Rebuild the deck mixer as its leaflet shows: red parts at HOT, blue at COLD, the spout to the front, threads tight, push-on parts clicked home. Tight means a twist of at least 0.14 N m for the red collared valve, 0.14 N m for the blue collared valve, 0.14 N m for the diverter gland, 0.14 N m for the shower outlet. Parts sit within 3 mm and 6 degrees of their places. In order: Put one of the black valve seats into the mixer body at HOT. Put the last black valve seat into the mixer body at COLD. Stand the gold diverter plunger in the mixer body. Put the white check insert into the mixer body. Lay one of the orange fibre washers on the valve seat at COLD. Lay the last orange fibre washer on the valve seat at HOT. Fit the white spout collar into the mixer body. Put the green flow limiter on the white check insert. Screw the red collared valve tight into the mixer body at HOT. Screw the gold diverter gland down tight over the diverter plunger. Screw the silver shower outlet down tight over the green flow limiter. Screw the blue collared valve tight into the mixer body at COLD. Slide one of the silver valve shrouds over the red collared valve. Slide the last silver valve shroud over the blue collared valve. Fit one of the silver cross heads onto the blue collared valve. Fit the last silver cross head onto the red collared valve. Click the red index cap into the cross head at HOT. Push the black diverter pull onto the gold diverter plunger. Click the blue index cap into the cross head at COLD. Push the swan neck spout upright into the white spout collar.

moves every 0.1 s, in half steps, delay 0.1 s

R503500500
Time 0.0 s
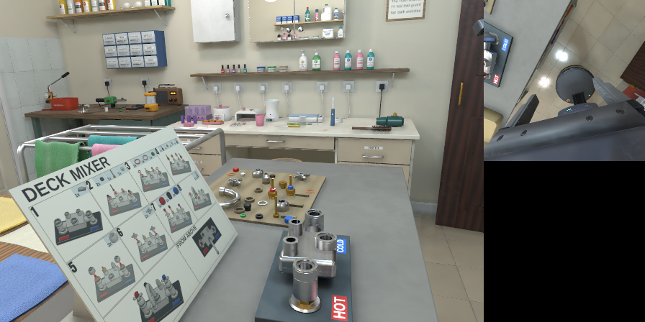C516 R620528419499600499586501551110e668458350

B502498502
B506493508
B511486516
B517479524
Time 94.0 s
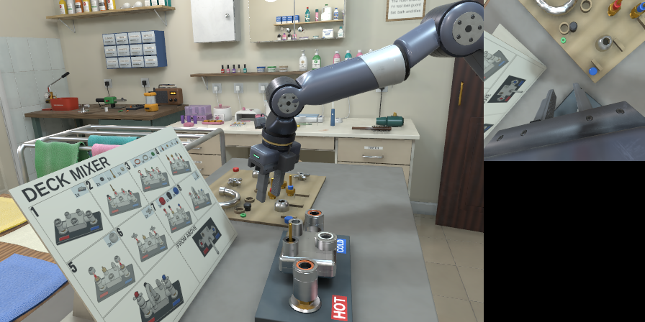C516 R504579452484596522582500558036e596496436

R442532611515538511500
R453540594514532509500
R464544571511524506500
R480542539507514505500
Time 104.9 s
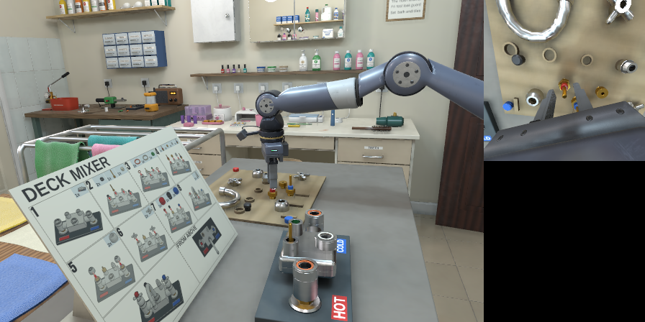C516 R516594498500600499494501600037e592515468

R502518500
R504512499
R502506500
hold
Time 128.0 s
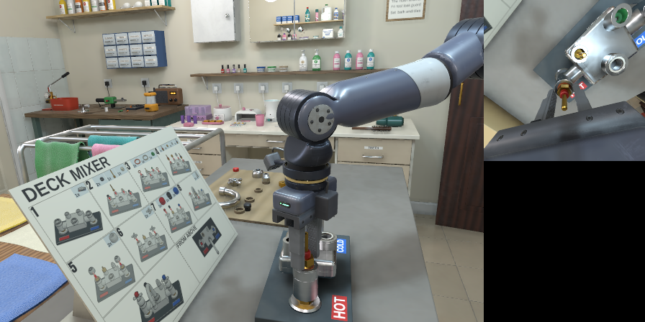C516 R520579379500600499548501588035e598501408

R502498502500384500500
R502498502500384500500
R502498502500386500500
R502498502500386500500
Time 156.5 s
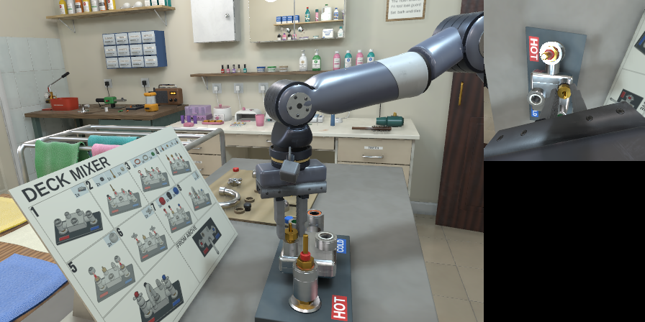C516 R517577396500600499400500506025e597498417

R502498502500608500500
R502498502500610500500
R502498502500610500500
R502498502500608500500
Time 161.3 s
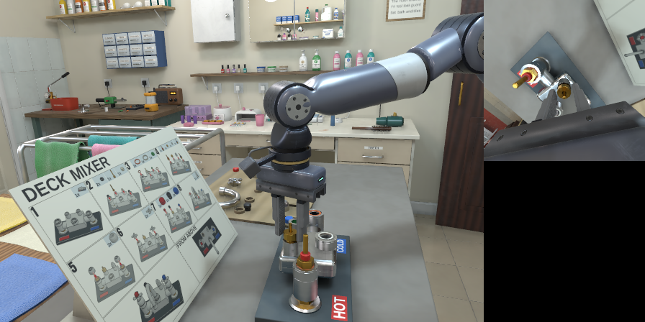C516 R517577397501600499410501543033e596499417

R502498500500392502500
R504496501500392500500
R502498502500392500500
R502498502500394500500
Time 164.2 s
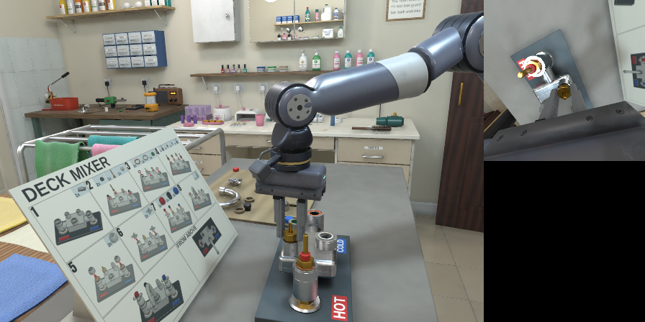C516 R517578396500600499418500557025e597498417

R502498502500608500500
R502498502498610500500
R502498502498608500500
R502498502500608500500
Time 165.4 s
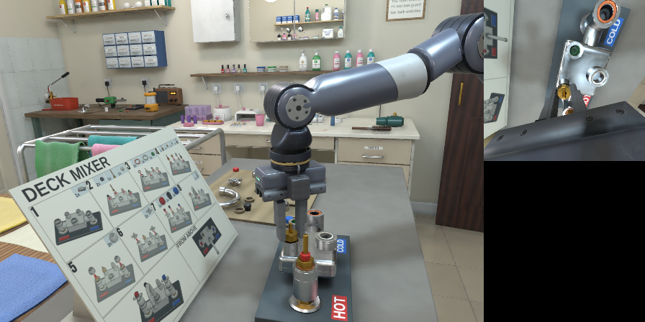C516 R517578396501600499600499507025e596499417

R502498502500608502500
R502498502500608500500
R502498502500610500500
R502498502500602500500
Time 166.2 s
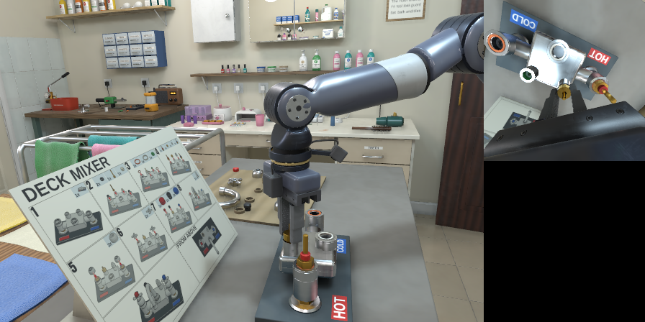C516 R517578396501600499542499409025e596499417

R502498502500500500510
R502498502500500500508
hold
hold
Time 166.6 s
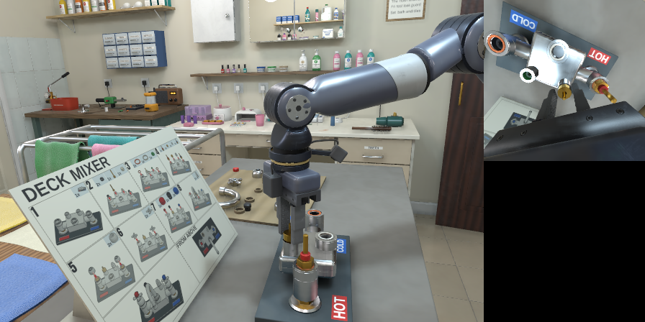C516 R517578396501600499542499409033e596499417

R502496502500492500500
R502496502500454502500
R502498502500414502500
R504498499500394500500
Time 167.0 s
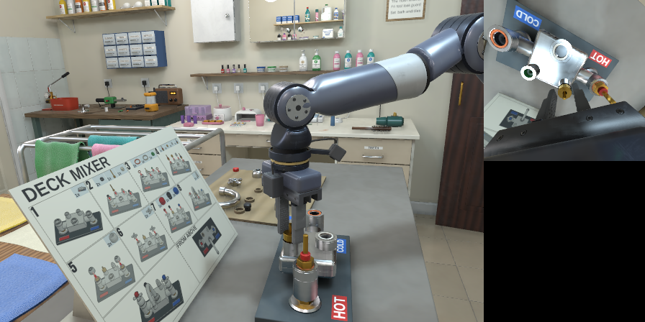C516 R517578397500600499562499422033e597498417

R504498499500392500500
R502498502500392500500
R502498502500390500500
R502500502500390500500
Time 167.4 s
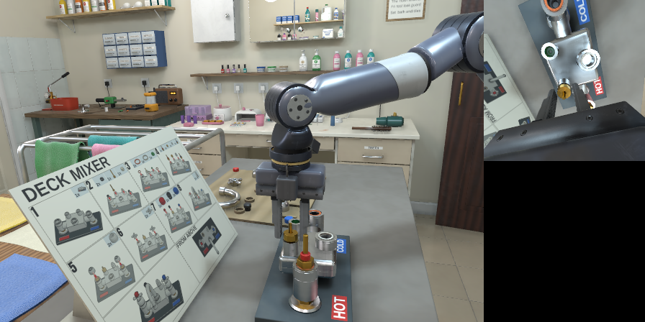C516 R517578396500600499600500491033e596498417

R502498502500392500500
R502498502500390500500
R502498502500392500500
R502498502500392500500
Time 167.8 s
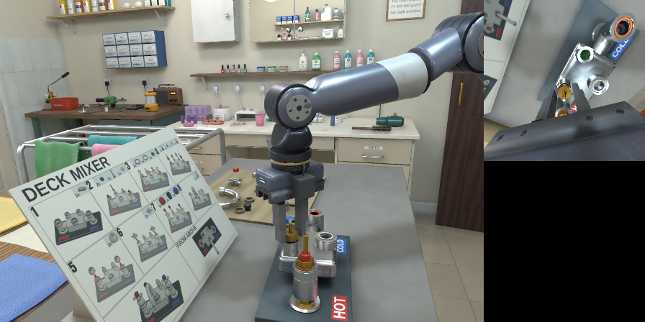C516 R517578396500600499574500568033e596499417

R502498502500392500500
R502498502500390500500
R502498502500392500500
R502496502500390500500
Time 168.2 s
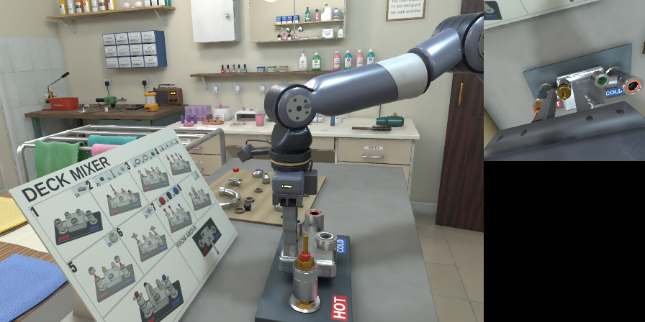C516 R517578396500600499501501600033e596499417

R502496502500392500500
R502498502500392500500
R502498502500392500500
R502498502500390500500
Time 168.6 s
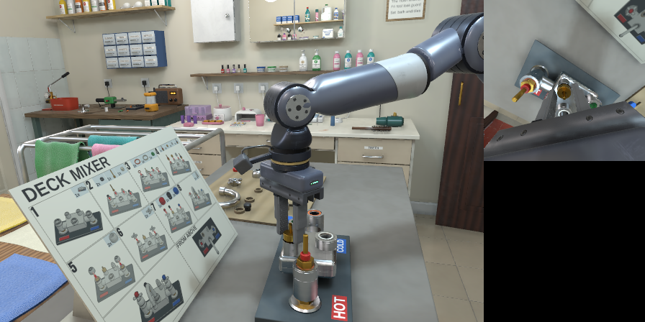C516 R517578396501600499427501569033e596499417

R502498500500392500500
R502498500500392502500
R502498502500390502500
R504496501500390500500
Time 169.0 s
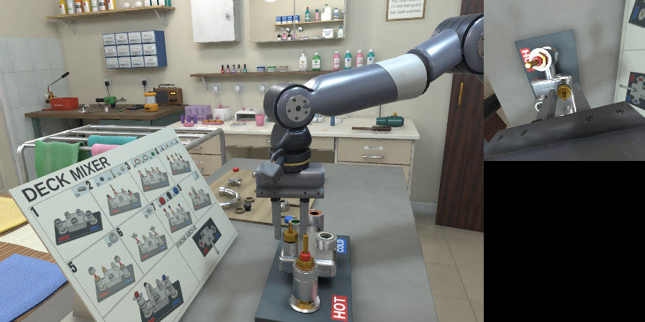C516 R517578396500600499400500493033e596498417

R504498501500392500500
R502498502500392500500
R502498502500390500500
R502498502500392500500
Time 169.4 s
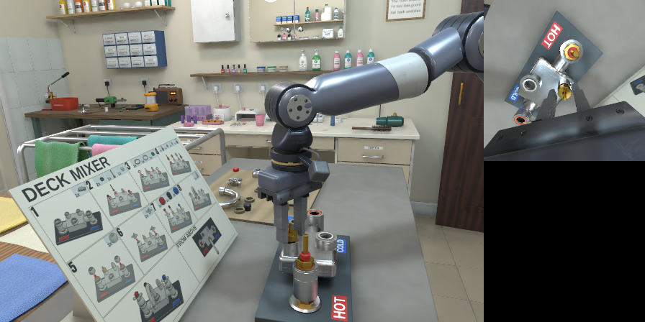C516 R517578396500600499437500422033e596499417

R502498502500400500500
R502498502500436500500
hold
hold
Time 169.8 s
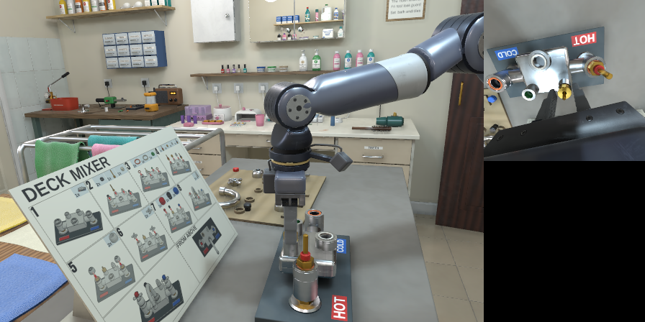C516 R517578396501600499491500400033e596499417

hold
R502498502500500500467
hold
hold
hold
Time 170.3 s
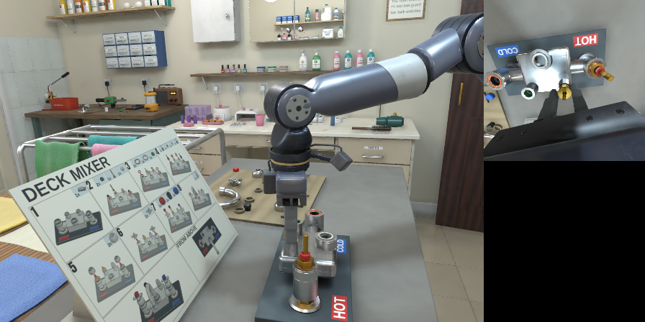C516 R517578396501600499491500400025e596499417

hold
hold
R502498502500524500500
R502498502500568500500
R502498502500598502500
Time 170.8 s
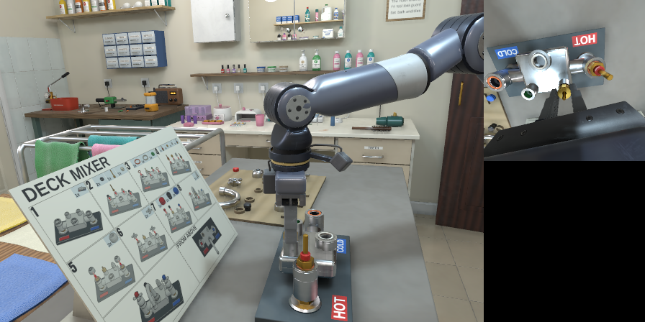C516 R517578396501600499468500405025e596499417

R502498502500608502500
R502498502500610500500
R502498502500608500500
R502498502500608500500
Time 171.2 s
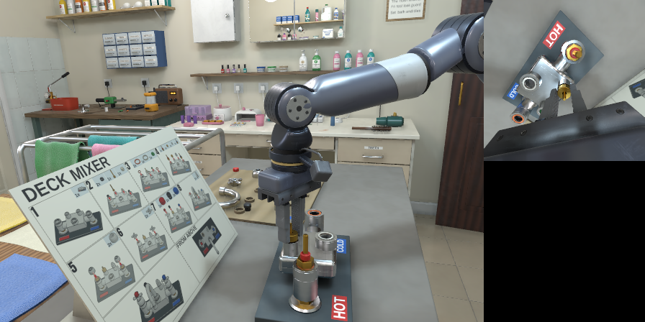C516 R517578396501600499414500450025e596499417

R502498502500610500500
R502498502500610500500
R502498502500610500500
R502498502500610500500
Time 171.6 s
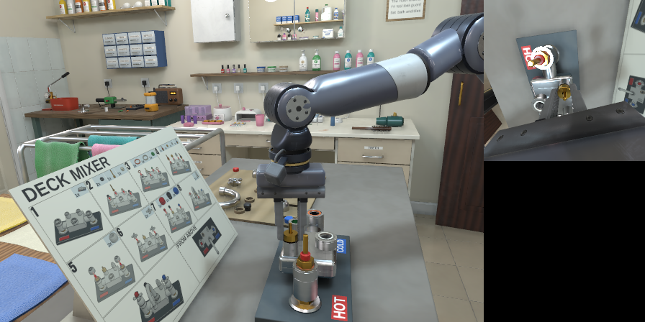C516 R517578396501600499404501529025e596499417

R502498502500610500500
R502498502500608500500
R502498502500608500500
R502498502500608500500
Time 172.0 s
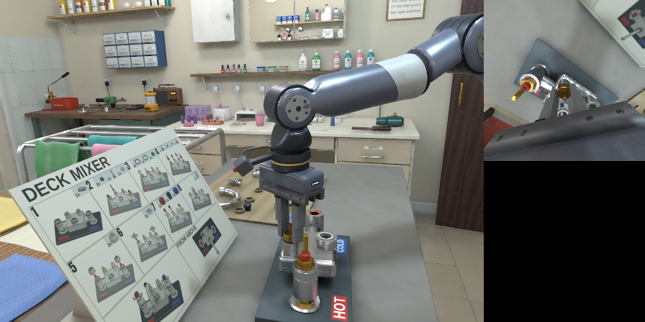C516 R517578396501600499457501590025e596499417

R502498502500608500500
R502498502500608500500
R502498502500608500500
R502498502500608500500
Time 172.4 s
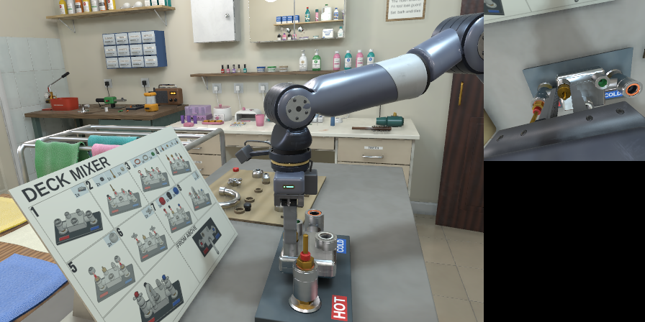C516 R517578396500600499536501593025e596499417

R502498502500608500500
R502498502500610500500
R502498502500608500500
R502498502500610500500
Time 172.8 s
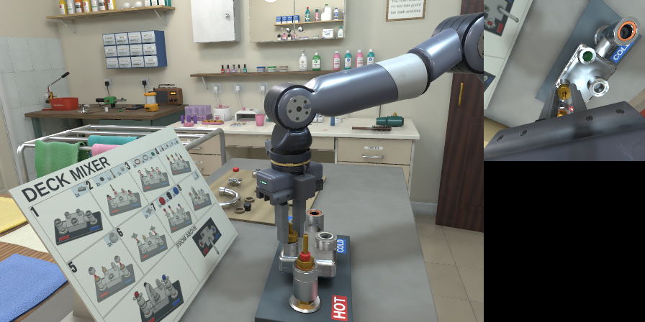C516 R517578396500600499593500537025e596499417

R502498502500608500500
R502498502500608500500
R502498502500610500500
R502498502500608500500
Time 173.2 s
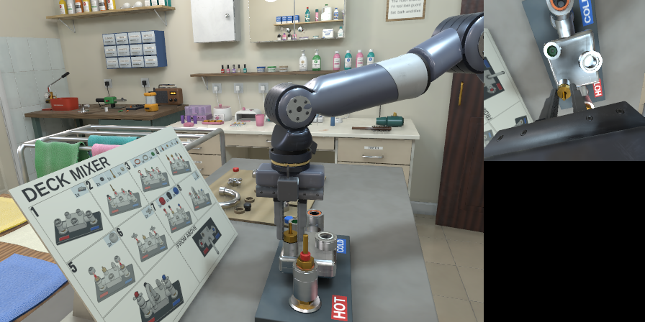C516 R517578396500600499590499457025e596499417

R502498502500608500500
R502498502500584500500
R502498502500540500500
hold
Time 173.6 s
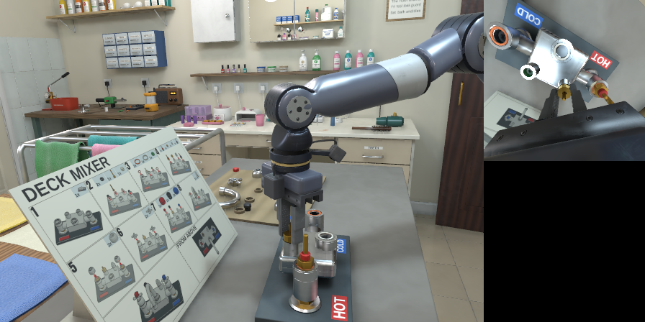C516 R517578396500600499543499410025e596499417

hold
R502498502500500500510
R502498502500500500508
hold
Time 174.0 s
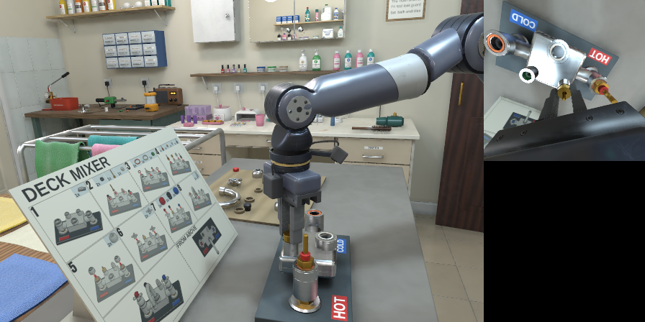C516 R517578396500600499542499409032e596499417

hold
R502498502500492500500
R502498502500452500500
R502498502500408500500
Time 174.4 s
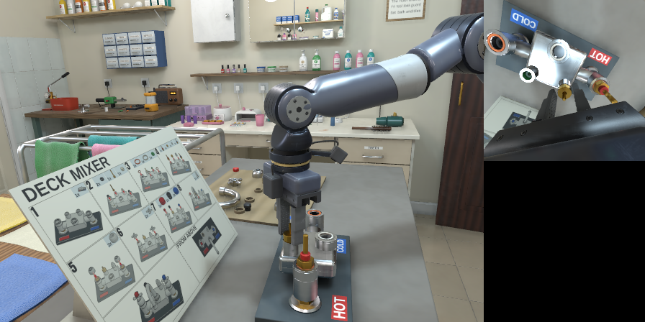C516 R517578396500600499548499412033e596499417

R504496501500388500500
R504496499500386500500
R502498500498386500500
R502500502500384500500
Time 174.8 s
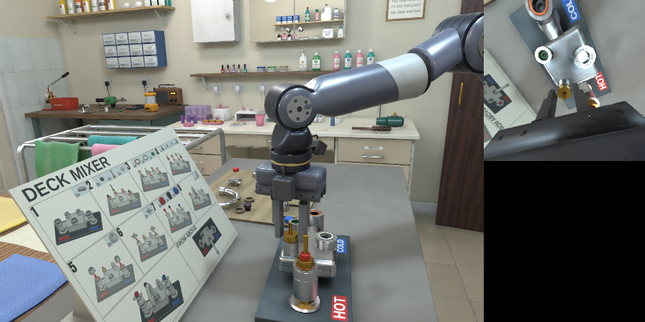C516 R517578396500600499597500476033e596499417

R503498503500384500500
R502496502500384500500
R502498502500384500500
R502498500500384500500
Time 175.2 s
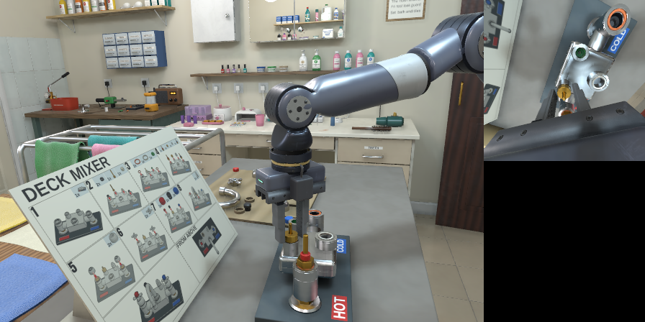C516 R517578397500600499580500559033e596499417

R502498500500384500500
R502498502500392500500
R502498502500432500500
R502498502500478500500
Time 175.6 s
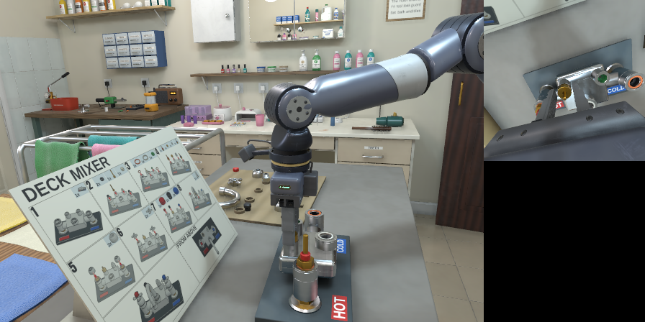C516 R517578396500600499513501599033e596499417

hold
hold
R502498502500500500467
hold
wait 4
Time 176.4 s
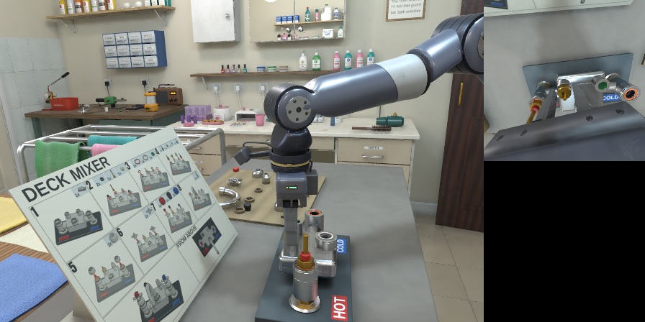C516 R517578396501600499509501600029e596499417

hold
hold
R502496502500508500500
R502496502500542500500
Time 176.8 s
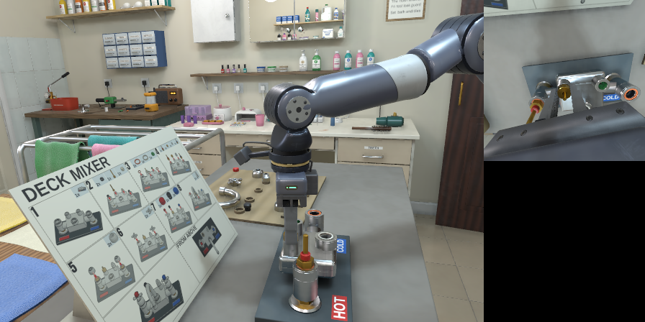C516 R517578396501600499509501600025e596499417

R502498502500578500500
R502498502500596500500
R502498502500598500500
R502498502500600500500
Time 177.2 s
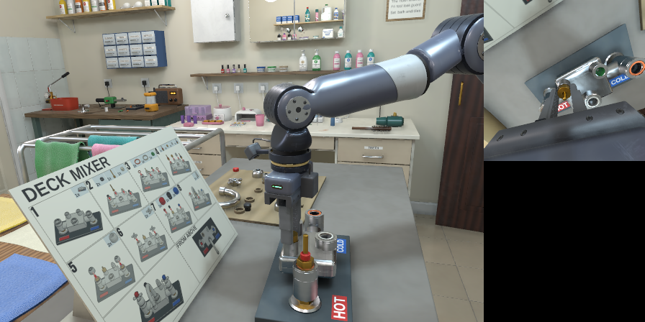C516 R517578396501600499563500578025e596499417

R502498502500598502500
R502498502500600502500
R502498502500598500500
R502496502500600500500
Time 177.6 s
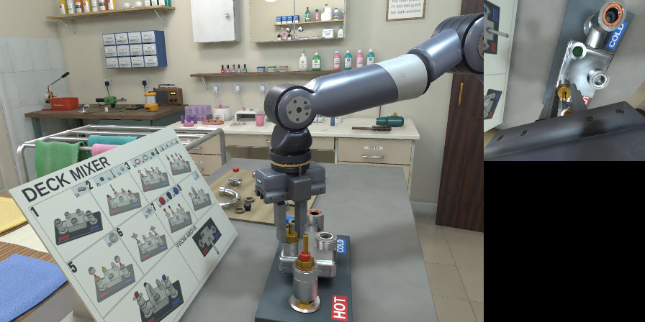C516 R517578396500600499599500515025e596499417

R502496502500594500500
R502496502500560500500
hold
hold
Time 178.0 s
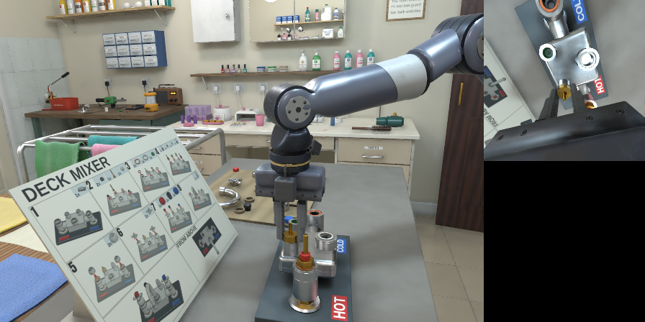C516 R517578396501600499593499463025e596499417

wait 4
R502496502
hold
hold
R502496502500504502510
R502496502500504502508
hold
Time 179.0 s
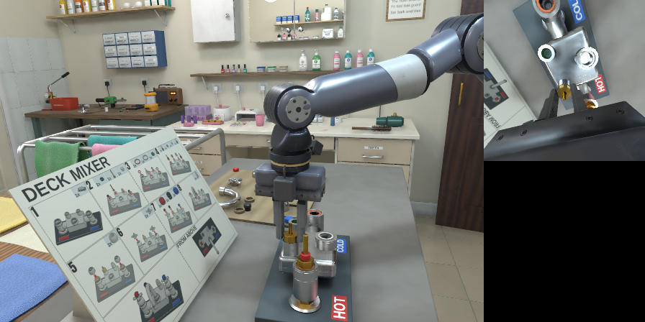C516 R517578397500600499593500462034e597498417

hold
hold
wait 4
R504500501
hold
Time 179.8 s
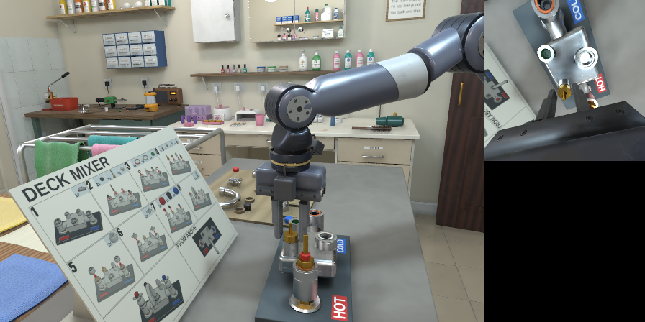C516 R517578396500600499592500462032e597498417

hold
hold
R501476504500498500506
R501454514500496500500
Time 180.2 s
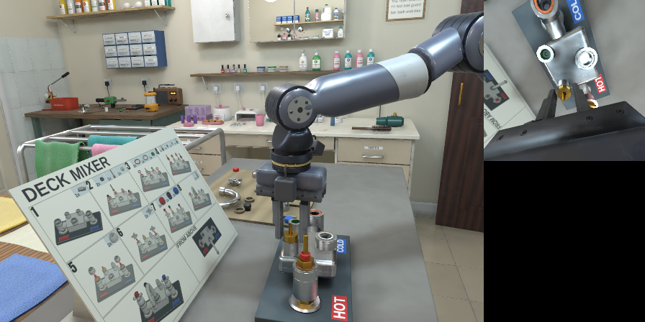C516 R517577397500600500593500462034e597498417

R502446549502486500500
R502452585506472499500
R502464614506464499500
R503478628508462498500
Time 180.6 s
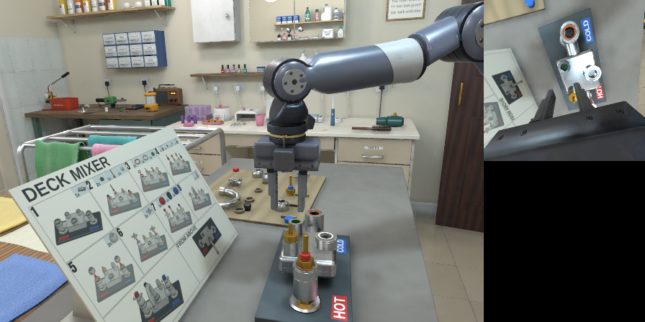C516 R517567413500600502598500480038e599493425

R500488633508462498500
R500494633508460498500
R501498635508460500500
R502500633509462502500
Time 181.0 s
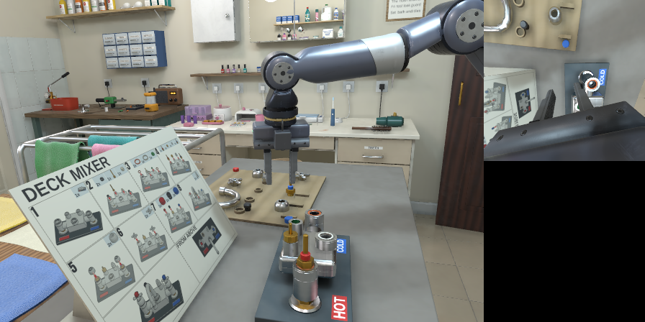C516 R516566442499600508600500509038e600491437

R501504635509460502500
R500506631509460502500
R500510633509462502500
R500512631507462503500
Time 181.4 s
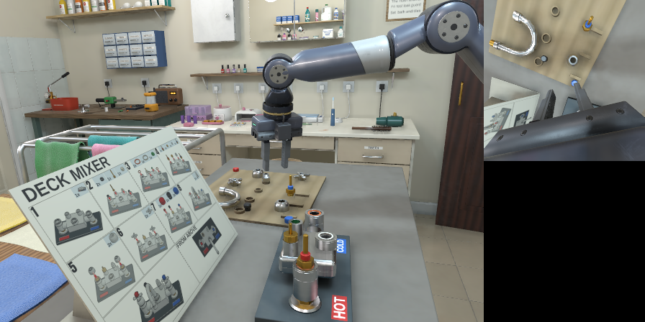C516 R516568471494599513593501538038e600491449

R498516631507460505500
R497518629507460505500
R499522627507462505500
R499526629508460507500
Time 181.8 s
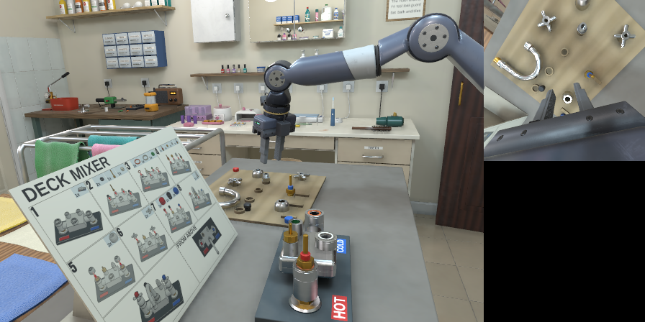C516 R515572499487598515577501563038e600497462

R498532625508460507500
R497538619505462505500
R498548603505466505500
R498554578503474505500
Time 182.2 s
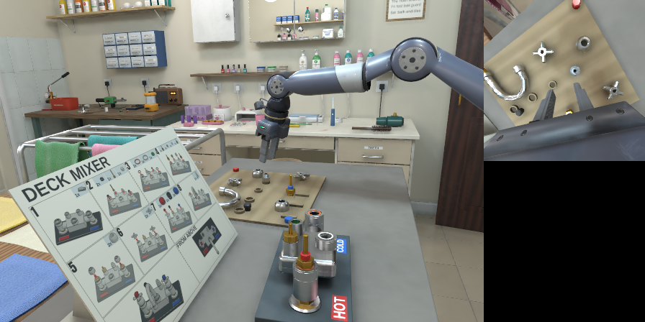C516 R514581525479597513556501583038e599509476

R499550543503486503500
R501540516
R502520502
hold
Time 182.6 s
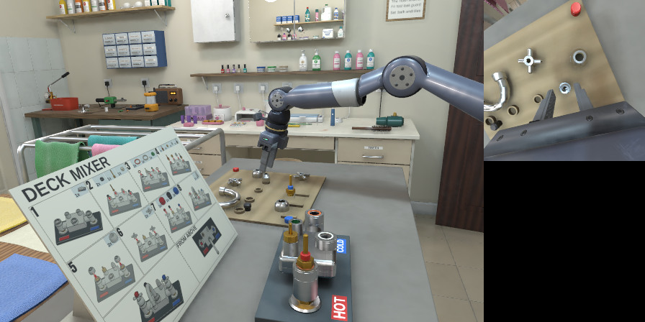C516 R513590531477596513551501586038e598516480

hold
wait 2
R502498498
R501498496
hold
